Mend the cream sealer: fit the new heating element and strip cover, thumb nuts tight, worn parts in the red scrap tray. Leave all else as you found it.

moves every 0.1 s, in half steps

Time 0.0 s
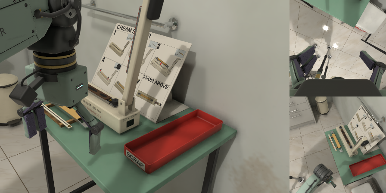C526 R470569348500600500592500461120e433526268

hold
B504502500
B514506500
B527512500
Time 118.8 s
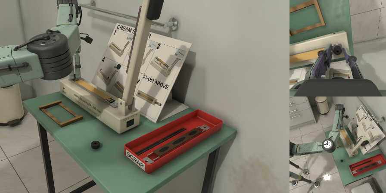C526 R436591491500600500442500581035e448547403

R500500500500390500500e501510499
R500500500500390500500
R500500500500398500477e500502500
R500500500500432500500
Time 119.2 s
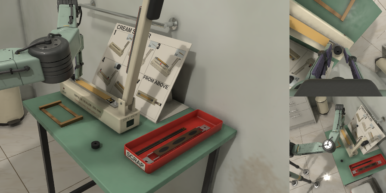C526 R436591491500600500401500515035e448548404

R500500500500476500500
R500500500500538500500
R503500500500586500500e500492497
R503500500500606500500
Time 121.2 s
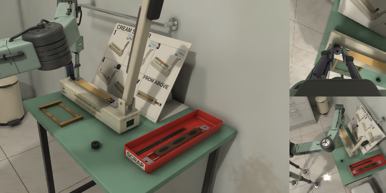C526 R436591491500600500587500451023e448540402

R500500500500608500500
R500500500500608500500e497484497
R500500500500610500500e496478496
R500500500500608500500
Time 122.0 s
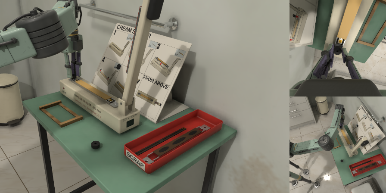C526 R436591491500600500444500417023e446532401

R501500501500602500512e493478499
R501500501500564500500
R500500500500524500500
hold
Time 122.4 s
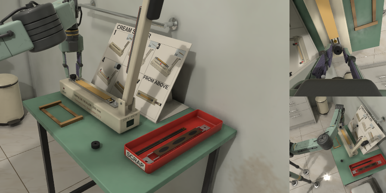C526 R436591491500600500411500454035e445529401

R500500500
hold
hold
R500500500500458500500
R500500500500416500500e506516500
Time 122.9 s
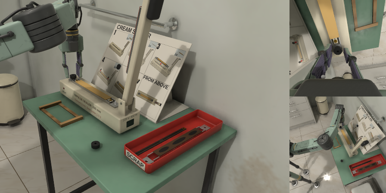C526 R436591491500600500417500444035e445530401

R500500500500396500500
R500500500500394500500e506518500
R501502499500392500500
R501500499500392500500e506520500
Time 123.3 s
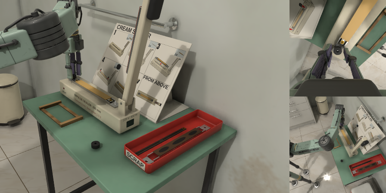C526 R436591491500600500483500401035e446534401

R500500500500392500500
R501500501501392499500e503514503
R500500500500392500500
R500500500500390500500e502510504
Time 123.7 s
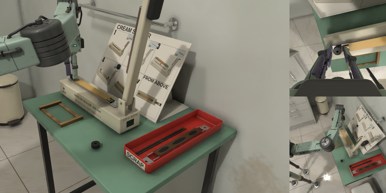C526 R436591491500600500561500421035e447538401

R499500501500390500500
R500500500500392500500
R500500500500392500500e501512501
R500500500500392500500
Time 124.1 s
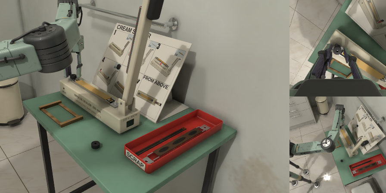C526 R436591491499600500600501492035e448541402

R500500500501392499500e502510504
R500502500501390499500
R500500500500392500500e500508506
R499500501500392500500
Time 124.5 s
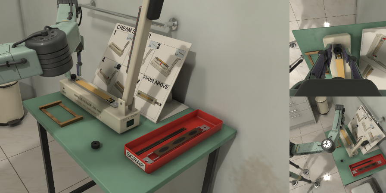C526 R436591491500600500580500560035e448544402

R499500501501390499500e500508506
R500500500500390500500
R500500500499390499500e500506500
R500502500500394500500
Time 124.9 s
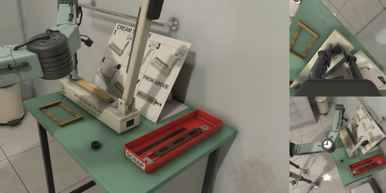C526 R436591491500600500499500600035e448546403

R500500500500394500500e500506503
R500500500500390500500
R500500500501388499500e501506499
R500500500500390500500
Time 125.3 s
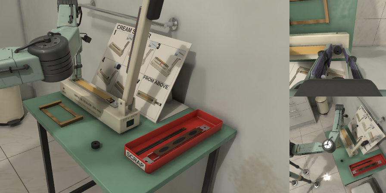C526 R436591491500600500426500568035e449548403

R500500500500390500500e500504500
R499500501500398500478
R500500500500434500500
R499500499500478500500
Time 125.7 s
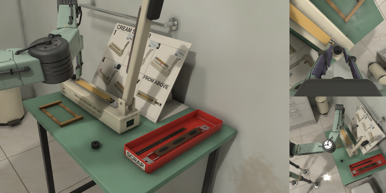C526 R436591491500600500400500504032e448549404

R501500499500538500500e500494500
R500500500500586500500
R503500500500604500500e500490497
R503500500500608500500
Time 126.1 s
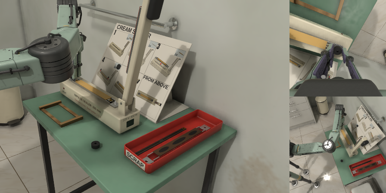C526 R436591491500600500415500552023e448548403

R503500500500610500500e500492497
R503500500500610500500
R501500499500608500500e500490497
R501500499500610500500
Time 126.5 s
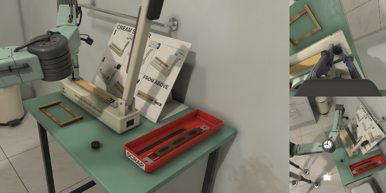C526 R436591491500600500470500595023e448546403

R501500499500610500500e500490497
R501500499500610500500
R501500499500612500500e499486499
R501500499500610500500
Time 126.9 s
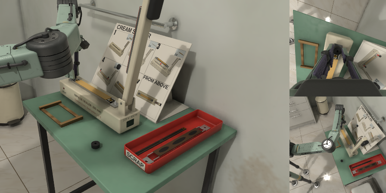C526 R436591491500600500551500586023e448544403

R501500499500608500500e499488499
R501500499500608500500
R501500499500610500500e499486499
R501500499500608500500
